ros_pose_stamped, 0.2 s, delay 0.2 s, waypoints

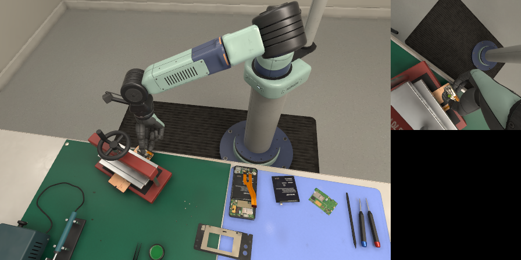R 643 66 34, 50 53 -68, -48 -49 -73, 24, tips 15 28 124, 24 67 125, 6 66 125, -10 40 62, -22 40 56. Camera 671 524 742, -24 -50 -83, -83 55 -9
pose: {position: {x: 0.6426, y: 0.0662, z: 0.0335}, orientation: {x: -0.850, y: 0.345, z: -0.144, w: 0.371}}
gripper: {position: 0.0242}
thumb: {thumb_x: 0.0147, thumb_y: 0.0275, thumb_z: 0.1243}
index: {index_x: 0.0236, index_y: 0.0670, index_z: 0.1254}
middle: {middle_x: 0.0064, middle_y: 0.0664, middle_z: 0.1250}
ring: {ring_x: -0.0100, ring_y: 0.0402, ring_z: 0.0622}
little: {little_x: -0.0216, little_y: 0.0399, little_z: 0.0558}

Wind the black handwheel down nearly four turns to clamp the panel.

pose: {position: {x: 0.6148, y: 0.0535, z: 0.0395}, orientation: {x: -0.841, y: 0.341, z: -0.151, w: 0.391}}
gripper: {position: 0.0231}
thumb: {thumb_x: 0.0146, thumb_y: 0.0281, thumb_z: 0.1244}
index: {index_x: 0.0236, index_y: 0.0657, index_z: 0.1250}
middle: {middle_x: 0.0073, middle_y: 0.0657, middle_z: 0.1247}
ring: {ring_x: -0.0101, ring_y: 0.0404, ring_z: 0.0660}
little: {little_x: -0.0214, little_y: 0.0396, little_z: 0.0596}
